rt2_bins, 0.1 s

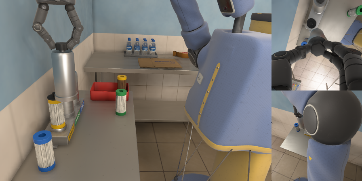R 736 127 392, 0 0 -100, -96 -29 1, 30, tips 0 -26 175, 15 26 177, -15 27 177. Base. Camera 583 807 511, -13 -91 -39, -99 12 5

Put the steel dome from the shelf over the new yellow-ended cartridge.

0 134 121 132 128 129 144 230 128 128 128 128 128 128 128 128 128 128 128 128
